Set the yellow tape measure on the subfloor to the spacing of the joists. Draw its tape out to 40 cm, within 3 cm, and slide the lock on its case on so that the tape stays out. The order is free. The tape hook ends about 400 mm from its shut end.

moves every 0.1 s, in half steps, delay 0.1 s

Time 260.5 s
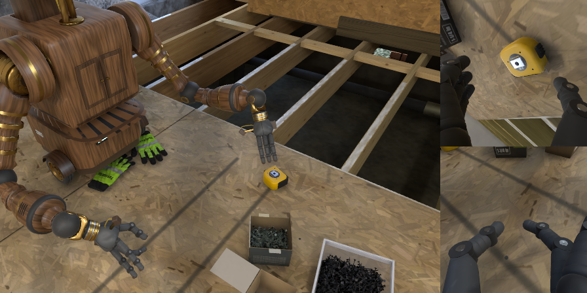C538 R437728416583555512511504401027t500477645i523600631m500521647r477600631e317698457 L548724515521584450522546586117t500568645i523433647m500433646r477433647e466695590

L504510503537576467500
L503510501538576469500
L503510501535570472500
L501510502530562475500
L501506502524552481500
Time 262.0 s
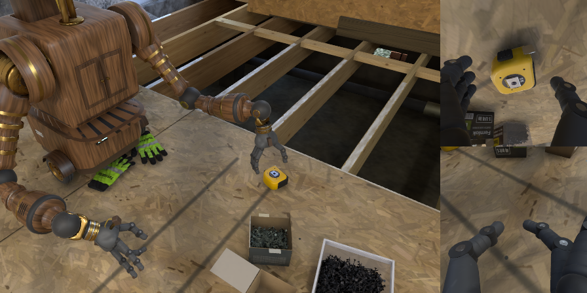C538 R437728416583555512511504401027t500477645i523600631m500521647r477600631e317698457 L551736514520594474596487526108t500564646i523436647m500438647r477436647e467693575

L506534490t500499500i500501500m500502500r500501500
L505524493t500491501i500505501m500506501r500505501
L504518495t500505499i500497499m500498500r500497499
Lt500508498i500497499m500495499r500497499
Li500497498r500497498
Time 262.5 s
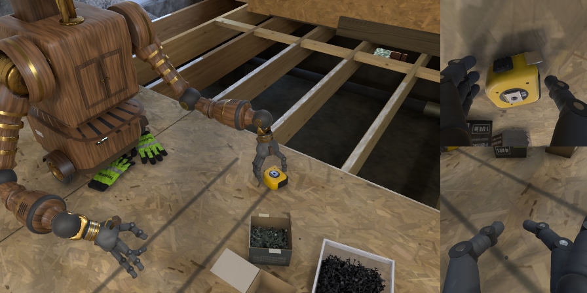C538 R437728416583555512511504401027t500477645i523600631m500521647r477600631e317698457 L552744512520595474596487526097t500557647i523440648m500442648r477440648e467692572

hold
hold
Lt500492499m500507500r500508500
Lt500478502m500518502r500517502
Lt500473503m500517502r500517502
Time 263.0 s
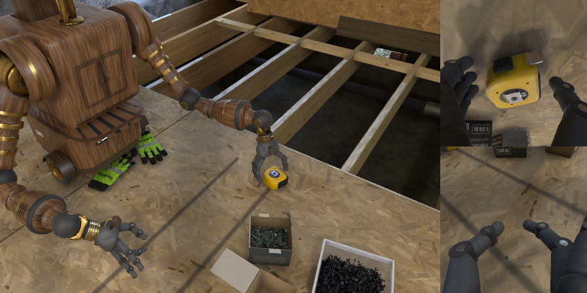C538 R437728416583555512511504401027t500477645i523600631m500521647r477600631e317698457 L552743512520594474596487526100t500559645i523438646m500442647r477443647e467692572

Lt500474501m500517501r500517501
Lt500481498m500517499r500517499
L500500500t500478498m500517499r500517499
Lt500473496
Lt500472495
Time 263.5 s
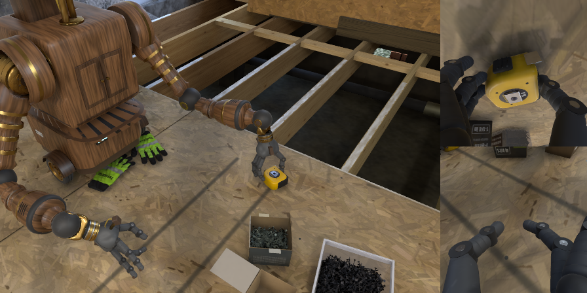C538 R437728416583555512511504401027t500477645i523600631m500521647r477600631e317698457 L552743512521594474595486526070t500542648i523438646m500455648r477454648e467692572

Lt500471494
Lt500470494
hold
hold
R514492504495494498500 L498486496497496504500
R528486510488488499500 L496470493494488506500
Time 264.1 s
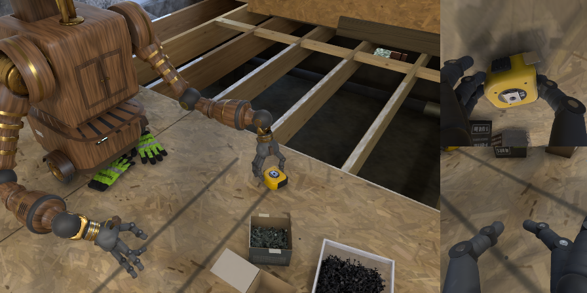C538 R437728416583555512511504401027t500477645i523600631m500521647r477600631e317698457 L552743512520594474595487527069t500540648i523438646m500453648r477452648e467692572

R540478515484484499500 L496452484489476508500
R549472519478478498500 L490444476481462512500
R556468520476476497500 L484438470475448518500
R560466523476474497500 L480438466474442523500
R561464525476474497500 L478442462471440527500
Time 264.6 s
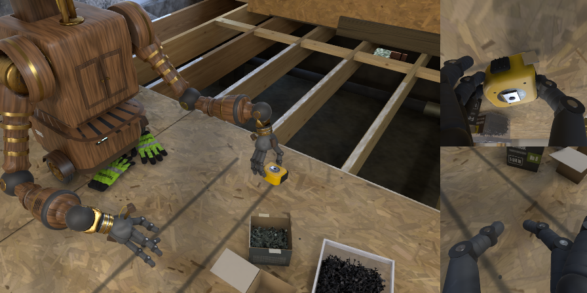C538 R449722420581556516528487405027t500477645i523600631m500521647r477600631e332702459 L549731507519593467584502555069t500539648i523438646m500452648r477451648e467692572

R560464523478474496500 L478452462471438527500
R560466523478474496500 L478460462472438528500
R561466525478474496500 L477464460471440531500
R561466525479472495500 L477470460471440531500
R560464523481472494500 L478474462474440532500
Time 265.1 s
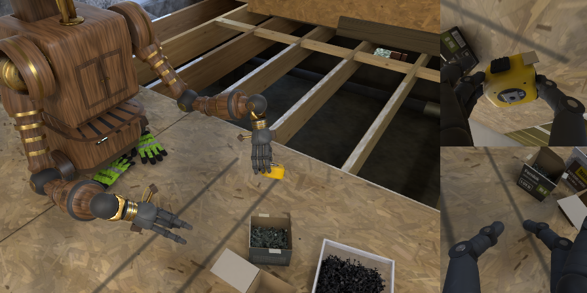C538 R466713427578558524550465421027t500477645i523600631m500521647r477600631e354704462 L543719496518587454534538586069t500539648i523438646m500452648r477451648e465693570

R558464524480474492500 L475478461473442535500
R559466525480474492500 L476480463473442535500
R560466527479472491500 L476482463474442536500
R558464528481474490500 L477482460475442538500
R557466526481474490500 L475484461476442540500
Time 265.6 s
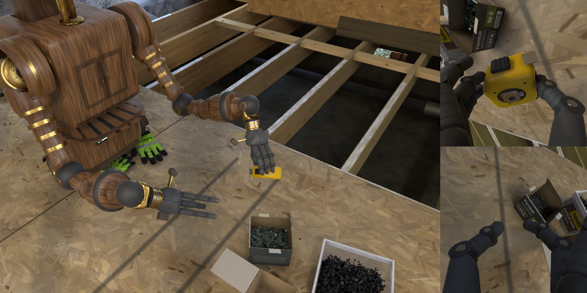C538 R483704434574558533565448445027t500477645i523600631m500521647r477600631e375699464 L536713485519580444469559574069t500539648i523438646m500452648r477451648e460695566

R557466526480474488500 L476486463476444540500
R558466528482474487500 L476486463476444540500
R558466528482474487500 L476488463477444542500
R558470528482476487500 L476488463476444544500
R554478530485478488500 L476488463476444544500
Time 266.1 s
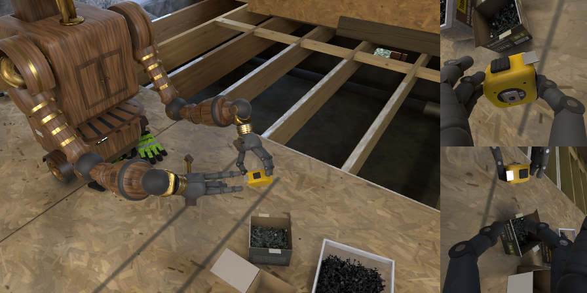C538 R499695442571556542569433474027t500477645i523600631m500521647r477600631e393691465 L529710474521575437417547529069t500539648i523438646m500452648r477451648e453697559

R549498528492488493500 L478488467479450541500
R541518526 L482490471483456536500
R532524522499500498500 L486492478486464530500
R524518515 L489494483489474522500
R514510509 L494496492493486513500
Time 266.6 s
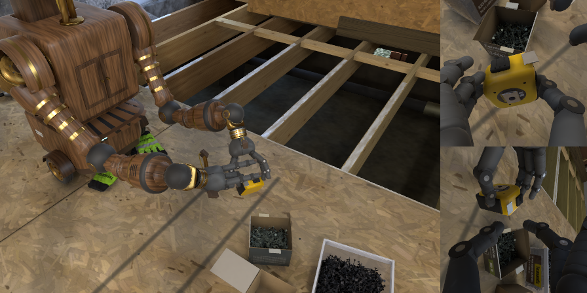C538 R512696449570556545567427486027t500477645i523600631m500521647r477600631e402685469 L524708465523572434403513480069t500539648i523438646m500452648r477451648e447697553

L499496498
hold
hold
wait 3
R497496499
hold
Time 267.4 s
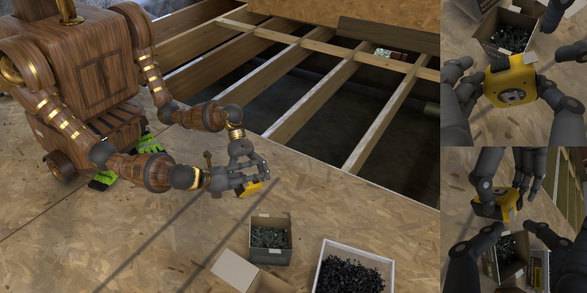C538 R514697450570555545567427486027t500477645i523600631m500521647r477600631e403684469 L523708464523571433404507474069t500539648i523438646m500452648r477451648e447697552

R500498500
hold
hold
R511506508501500502500t500502499i500502498m500498499r500502498
R523512513t500507498i500501499m500490497r500501499
R525514514t500502499i500503498m500498499r500503498
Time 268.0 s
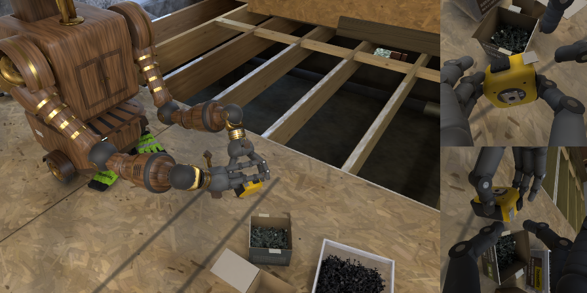C538 R515698451570556545567427486026t500477645i523600632m500521647r477600631e403684470 L523708464523571433404507474069t500539648i523438646m500452648r477451648e447697552

R521514514502500499500t500506498i500501499m500491497r500501499
R515510512t500501501i500503497m500501502r500503497
R510504506t500502500i500501499m500497500r500501499
R509494500t500507498i500496504m500490497r500496504
R510486497t500511496i500494505m500483493r500494505
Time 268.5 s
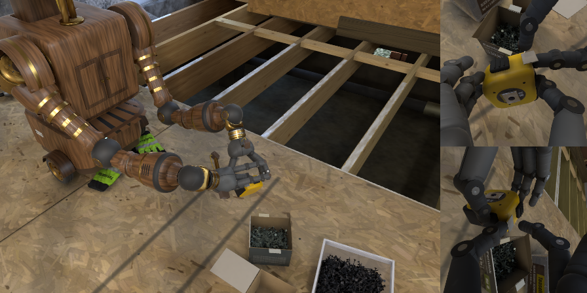C538 R520701454570555546567428485015t500482644i523602630m500514646r477602630e406681470 L523708464523571433404507474069t500538648i523438646m500452648r477450648e447697552

R513478495500502500500t500500501i500502498m500505502r500502498
R515474494
R517472493t500498502
R515476494t500499501
R510484497t500501500
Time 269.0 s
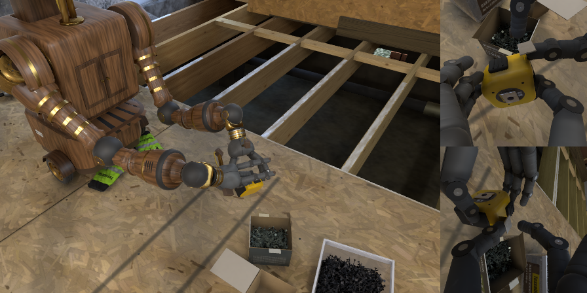C538 R523696453570556545568428485017t500480646i523602629m500514646r477602629e409677469 L523707464523571433404506474069t500537648i523438646m500450648r477449648e447697552

Rt500503499
hold
Rt500505499
R500496500t500504499m500496500
R504490498t500503499 L498498501
R507482496m500495500
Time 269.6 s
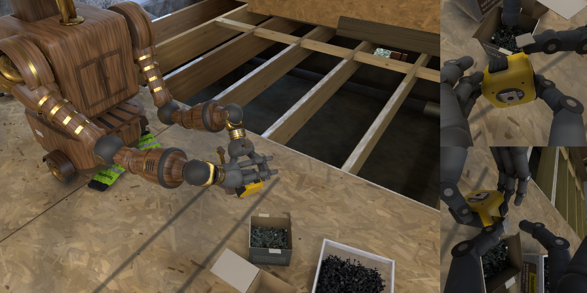C538 R524694452570556545568428485018t500479646i523603629m500514647r477603629e410676468 L523707464523571433404506474069t500537648i523438646m500450648r477449648e447697552

R510470493499504498500m500495500 L499496503501504497500
R511460490499506498500m500495500 L500496504501506497500
R516448487499506498500m500495500 L501496506499508498500
R518436483499506498500m500495500 L501496506499508498500
R523420479498508496500t500506498i500499501m500497498r500499501 L502494508500508496500
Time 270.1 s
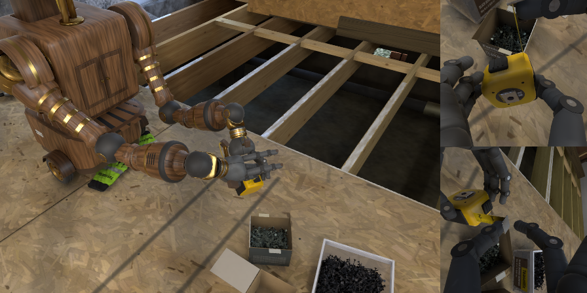C538 R527684449572555542566427483012t500478646i523603629m500507647r477603629e412672466 L524707465521570432403507478069t500537648i523438646m500450648r477449648e448697554

R524408473498510496500t500510496i500496504m500492495r500496504 L505492509500510496500
R524404472498510496500t500515494i500494505m500485491r500494505 L505494509498512496500
R522404473498510496500t500517493i500494505m500484491r500494505 L505494509498510496500
R519404472498510496500i500494505m500488494r500494505 L503494510498510496500
R516404471498510496500i500494505r500494505 L503492510498510496500
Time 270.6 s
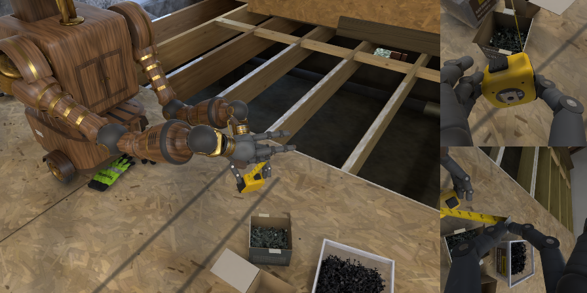C538 R534660442577554535562425478000t500483644i523597634m500499642r477597634e418660461 L525706467516569429401510487069t500537648i523438646m500450648r477449648e451697557

R515404472498510496500i500493505r500493505 L504494507500510496500
R512402471498510496500 L504494507500510496500
R509402470498512496500 L505492509498510496500
R507402471498512496500i500496502r500496503 L505494509498510496500
R504402473499510498500i500495503r500495503 L503494510500510496500
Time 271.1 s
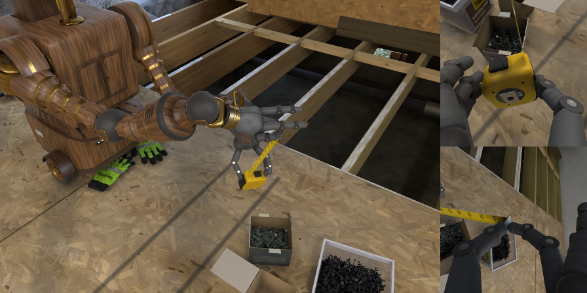C538 R537633433582552526558423473000t500483644i523589640m500499642r477589640e422643456 L526704469511567427401512496069t500537648i523438646m500450648r477449648e455696560

R501402472499510498500i500495503r500497502 L503492510500510496500
R499410473498508496500i500495503r500500499 L504492507498510496500
R499420478498508496500r500499500 L504494507499508498500
R500438482497506499500 L504496507499506498500
R498454488497504499500i500499500r500495502 L503496505499506498500
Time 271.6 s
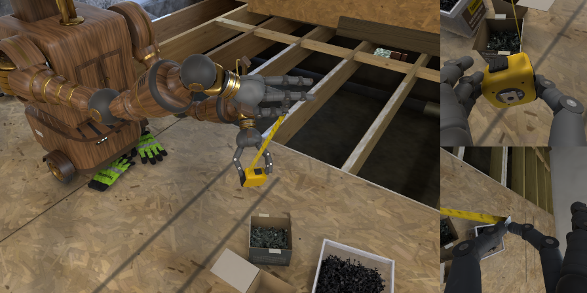C538 R538609426585550519553421469000t500483644i523582644m500499643r477585642e423624452 L527703471506566426401514504069t500537648i523438646m500450648r477449648e459695562

R498476492 L501498502
R499492498500502500500i500499500r500495502 L500498500501500497500
Ri500498501r500496502
hold
Ri500497501 Lt500485495i500509500
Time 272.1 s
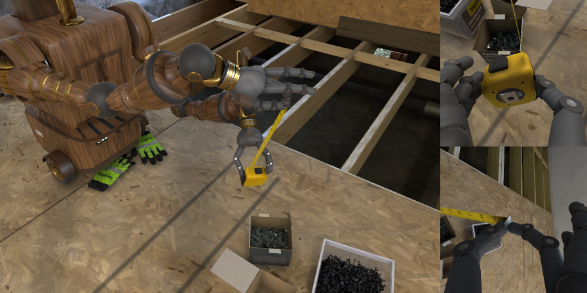C538 R538605425585550517553421469000t500483644i523580644m500499643r477579645e423619451 L527703472506566425401515506069t500537648i523438646m500450648r477449648e459695563

Lt500481494i500517502
Lt500477494i500517502
Lt500471493i500517501
Li500516500
Li500515500
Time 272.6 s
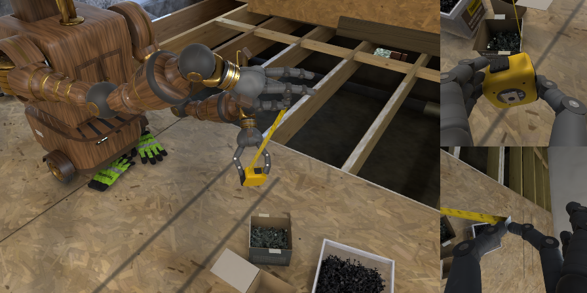C538 R538605425585550517553421469000t500483644i523578645m500499643r477577645e423619451 L527703472506566425401515506069t500538647i523459648m500452648r477450648e459695563

Li500515499m499519499
Li500517498m499519499r501520499
Li500517497m499518499r501520499
hold
Li500513499
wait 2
Rt500507497m500494497
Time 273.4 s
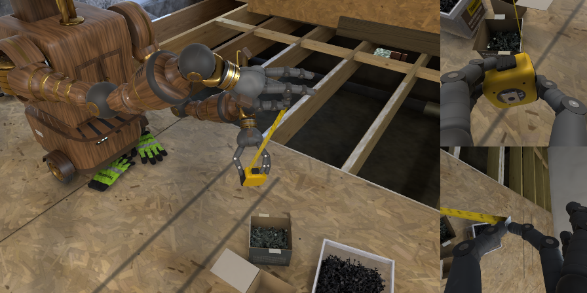C538 R538605425585550517553421469000t500483644i523578645m500499643r477577645e423619451 L527703472506566425401515505069t500538647i523469649m500452648r477450648e459695563

R497498499t500499500m500499500
R496498500t500498500m500502500
R496498500t500498500m500503500
R496498500t500497499m500505500
R495498498t500495500i500507497m500512502r500507497
R487498498t500494500i500514492m500514503r500515492
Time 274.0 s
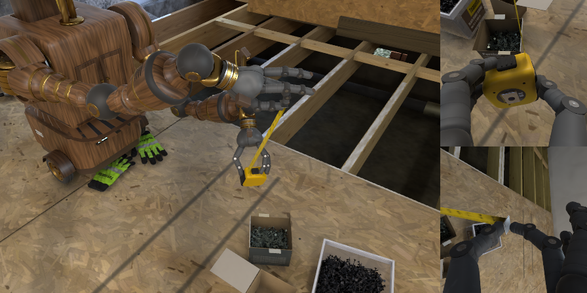C538 R537605425585550517553421469007t500479644i523578645m500503643r477578645e423620451 L527703472506566425401515506069t500538647i523470649m500452648r477450648e459695563

R478496496i500514492m500512503r500519489
R465488489t500499500i500513491m500508502r500516489
R452476482499500503500t500503500i500511492m500505501r500510492
R439468466498500505500t500505500i500509494m500503501r500506495 L504498503501506493500
R431462455498502508500i500506496 L508502507504512486500
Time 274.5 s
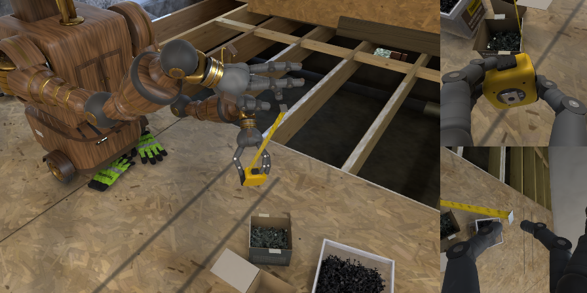C538 R527601422584551516554422469025t500476645i523597633m500518646r477599632e421625448 L527703472506566425402516507069t500538647i523470649m500452648r477450648e459695563

R434464451497502506500i500503497r500502498 L513504511508520477500
R441468457 L515506515509526470500
R452476464i500501499 L518510517512530467500
R464480474i500504496r500501499 L522510520514532463500
R480488488i500504496 L522510520514534463500
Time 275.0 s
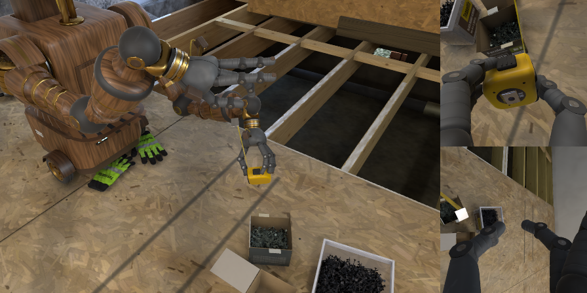C538 R511593410583554514556423470022t500479645i523599632m500519647r477602630e415623439 L531706475507571430413539531069t500538647i523470649m500452649r477450648e462694564

Ri500504496 L522512520513536464500
R500498500i500502498 L522512520513536464500
L520510521515536465500
L521510523516538467500
L521512523514538467500
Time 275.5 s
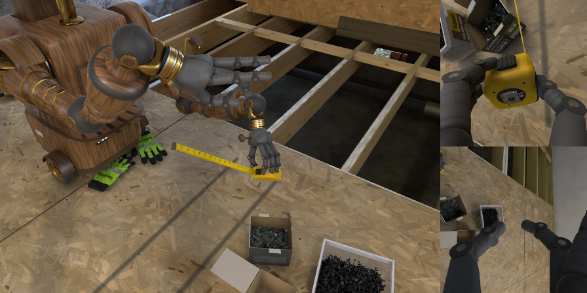C538 R509592409583554514556423470022t500479645i523599633m500519647r477602629e414622438 L537710481509577437447557563069t500538647i523470649m500452648r477450648e465692565

Ri500502498 L521512523514538467500
L521512523515540469500
L521512523515540469500
Ri500503498 L519512524516540471500
L519512524517542473500
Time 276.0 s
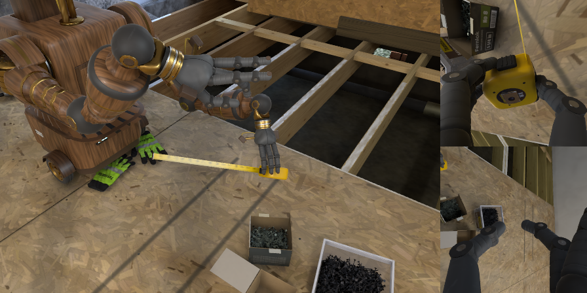C538 R509592409583554514556423470022t500479645i523597634m500519647r477602629e414622438 L544715488511583445494556583069t500539647i523470649m500452648r477450648e469690566

Ri500504496 L519512524517542473500
Ri500504497 L518516525517542473500
L517516527518542475500
L517518527519542476500
L518518525519544476500
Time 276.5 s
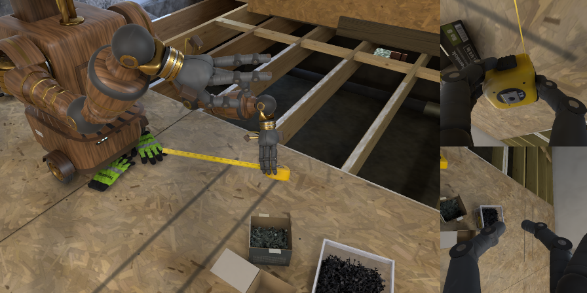C538 R509592409583554514556423470022t500479645i523602629m500519647r477602629e414622438 L549720495512588455541537583069t500538647i523470649m500452648r477450648e471688567

L516520526518544479500
L515522528518544479500
L515528528518544479500
L514532527519544481500
L514536527519544481500
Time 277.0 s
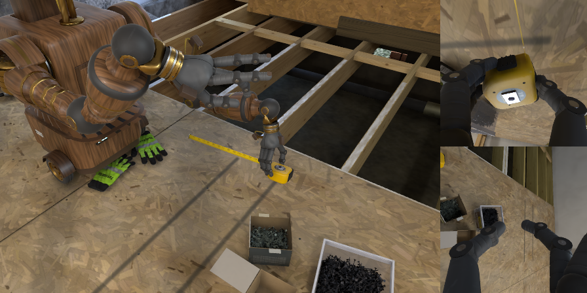C538 R509592409583554514556423470022t500479645i523602629m500519647r477602629e414622438 L553728503513593466579511561069t500538647i523470649m500452648r477450648e473686567

L513538525519544481500
L512536523517538482500
L508530519513532486500
L505528513510522493500
L504524507506510494500
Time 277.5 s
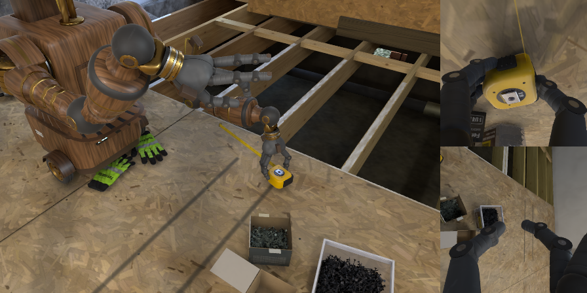C538 R509592409583554514556423470022t500479645i523602629m500519647r477602629e414622438 L557738509517595475595490528069t500538647i523470649m500452648r477450648e473686567

L501518502501504497500
L498514501
hold
L500498500
hold
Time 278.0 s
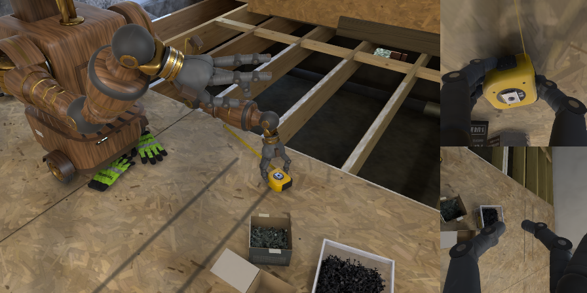C538 R509592409583554514556423470022t500479645i523602629m500519647r477602629e414622438 L557743509518595476596489525069t500538647i523470649m500452648r477450648e473687567

hold
L500498500t500485498i500506499m500509500r500510500
L500496500t500501500i500501500m500500501r500500501
Lt500502500i500498500m500498500r500499500
L500494500t500502500i500497500m500498500r500498500
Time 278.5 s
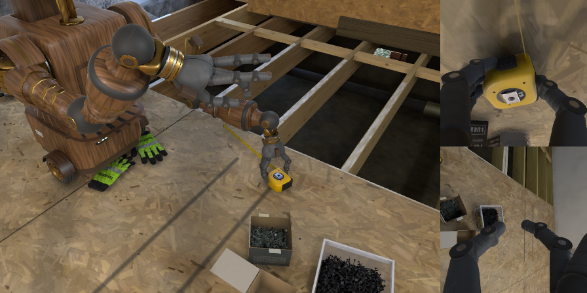C538 R509592409583554514556423470022t500479645i523602629m500519647r477602629e414622438 L557743509518595476596489525072t500540647i523469649m500451649r477449648e473687567

L499494503t500503500i500496500m500497500r500497500
L499494503t500511499i500490499m500491500r500491500
L497490504t500519498i500477497m500482499r500483499
L496478505t500522498i500469497m500481498r500482498
L491458509t500518499i500476498m500487498
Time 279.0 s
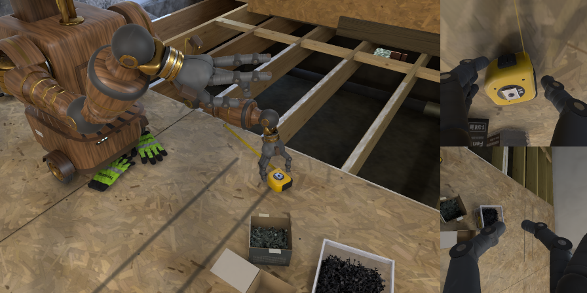C538 R509592409583554514556423470022t500479645i523602629m500519647r477602629e414622438 L556741510518595476596489525099t500553646i523452648m500436649r477435648e472687568

L490444515498496501500t500512499i500488499m500493499r500494499
L492452511489472508500m500497499
L496468505475446518500t500502500m500501500r500501500
L498476501467432524500t500501500m500504500r500504500
L498482501465426528500m500505500r500505500
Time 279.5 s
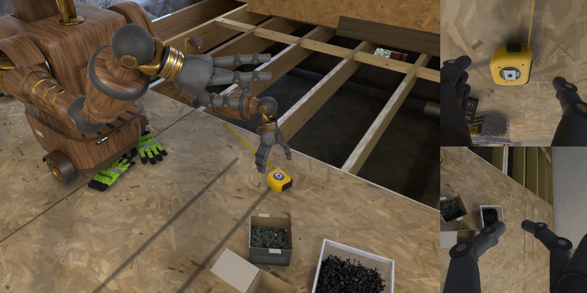C538 R509592409583554514556423470022t500479645i523602629m500519647r477602629e414622438 L555729512517593469585502552122t500567645i523435647m500428647r477428647e472689573

L497484499466424529500m500505500r500505500
L499484498465422532500m500504500r500504500
L497486499465422532500
L497486499466424534500
L497488499465426537500
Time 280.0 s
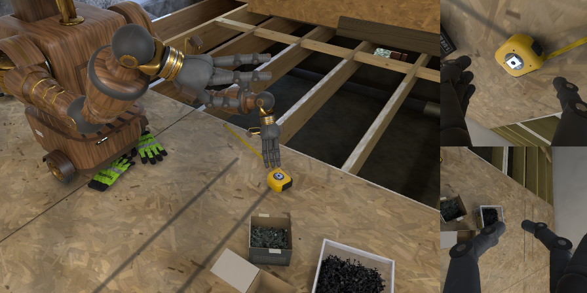C538 R509592409583554514556423470022t500479645i523602629m500519647r477602629e414622438 L554725512520586453522543587115t500568645i523435647m500435647r477435647e471691582

L498488501463424538500
L497492499464424539500
L497496499462426540500
L497500499462428540500
L497506499462428540500
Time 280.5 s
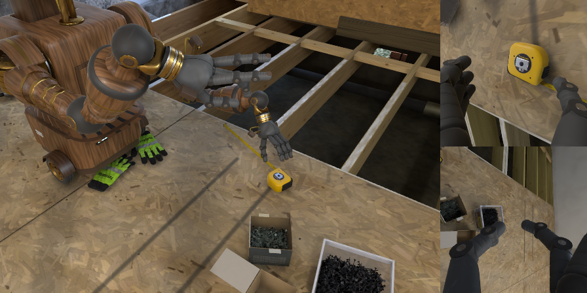C538 R509592409583554514556423470022t500479645i523602629m500519647r477602629e414622438 L554723511528576442445563555115t500568645i523435647m500435647r477435647e467694590

L497508499460428539500
L496512500458430540500
L498514501456432541500
L498514501456434541500
L497514499460438539500
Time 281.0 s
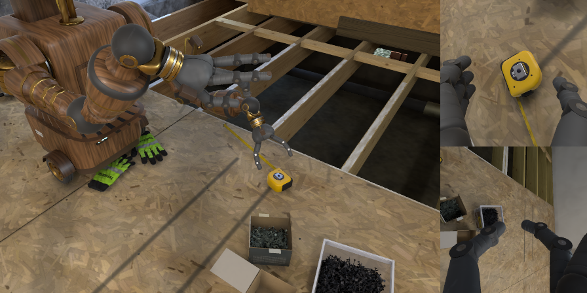C538 R509592409583554514556423470022t500479645i523602629m500519647r477602629e414622438 L553726511541566437409538482115t500568645i523435647m500435647r477435647e460698595

L497512499462446536500
L498512501468456528500
L498508501475466522500
L498504501486482512500
L500500500495494503500
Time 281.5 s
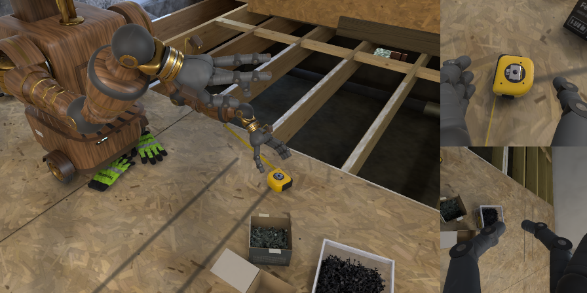C538 R509592409583554514556423470022t500479645i523602629m500519647r477602629e414622438 L553729511550561438421501438115t500568645i523435647m500435647r477435647e454701596

hold
hold
L503514496
L505530493
L507540492500502500500
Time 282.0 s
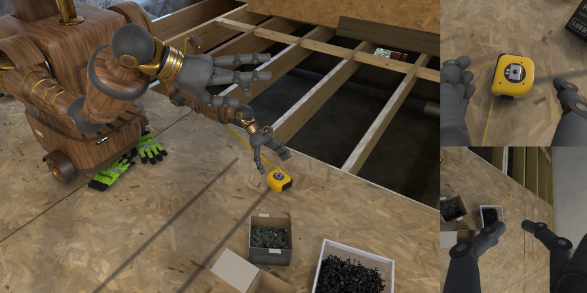C538 R509592409583554514556423470022t500479645i523602629m500519647r477602629e414622438 L553731511550560438422500437115t500568645i523435647m500435647r477435647e454702596

L508542489
L508540489
L509534491
L505524493
L503516494
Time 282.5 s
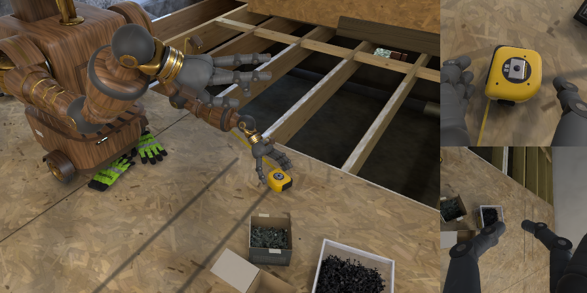C538 R509592409583554514556423470022t500479645i523602629m500519647r477602629e414622438 L556742508549560437421500438115t500568645i523435647m500435647r477435647e454702590

L503508496
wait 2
Lt500496500m500505500
Lt500488502m500513502
Lt500488502m500513502
Lt500488502m500512501
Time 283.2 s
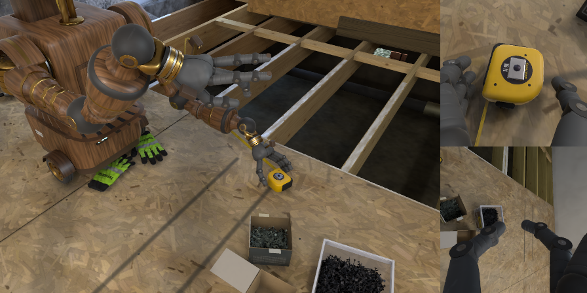C538 R509592409583554514556423470022t500479645i523602629m500519647r477602629e414622438 L556743507549560437421500438106t500564646i523435647m500440648r477435647e454702589

Lt500490501m500508500
Lt500492500m500506499
Lt500494499m500505499
Lt500494499m500505499
Lt500495498m500505498
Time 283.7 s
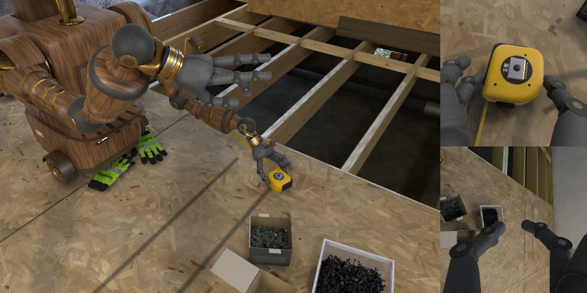C538 R509592409583554514556423470022t500479645i523602629m500519647r477602629e414622438 L556743507549560437421500438079t500550647i523435647m500454648r477435647e454702589

Lt500494498m500506498
Lt500493498m500507499
Lt500490499m500511499
Lt500492498m500515499
Lt500476498m500516499
Lt500474498
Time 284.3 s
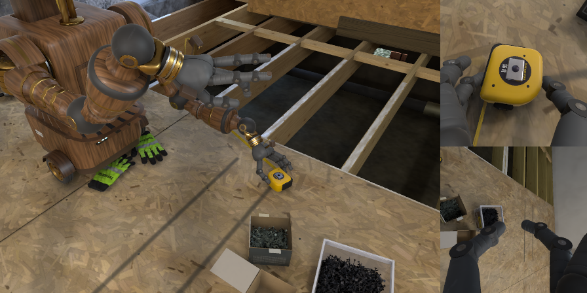C538 R509592409583554514556423470022t500479645i523602629m500519647r477602629e414622438 L556744507549560437421500438076t500548645i523435647m500454647r477435647e454702589

hold
Lt500480498m500521499
Lt500483498m500525499
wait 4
L506496494
L512494485
